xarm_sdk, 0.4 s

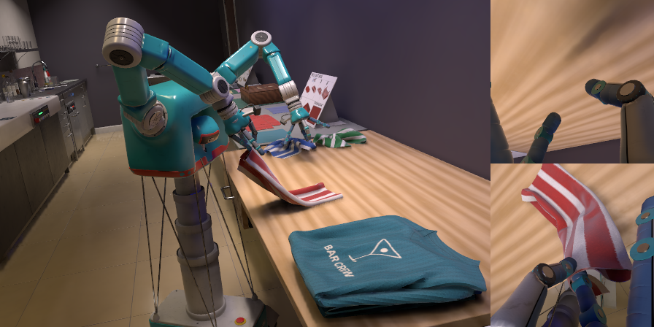R 366 -207 1015, 36 31 -88, -70 -54 -47, 0, tips 0 -3 124, 83 0 119, 0 7 128, -76 0 122. L 418 316 906, 37 -20 -91, -37 86 -34, 39, tips 0 26 123, 96 0 108, 0 -26 123, -96 0 108. Base. Camera 827 -1437 1357, -36 89 -29, 93 34 -11
right.set_servo_cartesian([366.4, -206.9, 1015.4, -151.9, 1.1, -51.6])
right.set_gripper_position(0)
right.move_thumb(0.0, -3.2, 124.3)
right.move_index(83.2, 0.0, 118.7)
right.move_middle(0.0, 7.3, 128.2)
right.move_ring(-75.7, 0.0, 121.5)
left.set_servo_cartesian([418.4, 315.9, 906.2, -159.3, 14.2, -151.3])
left.set_gripper_position(264)
left.move_thumb(0.0, 26.3, 123.4)
left.move_index(96.3, 0.0, 108.1)
left.move_middle(0.0, -26.2, 123.3)
left.move_ring(-96.4, 0.0, 108.4)
base.move(0.0, 0.0, 0.0)

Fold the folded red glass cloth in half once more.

right.set_servo_cartesian([364.3, -209.7, 1015.2, -151.9, 1.2, -52.0])
right.move_thumb(0.0, 29.3, 95.3)
right.move_index(84.9, 0.0, 117.5)
right.move_middle(0.0, -44.2, 79.0)
left.set_servo_cartesian([420.9, 312.0, 906.3, -159.1, 14.3, -151.9])
left.set_gripper_position(265)
left.move_thumb(0.0, 25.7, 123.3)
left.move_index(96.4, 0.0, 108.0)
left.move_middle(0.0, -26.0, 123.2)
left.move_ring(-96.6, 0.0, 108.5)
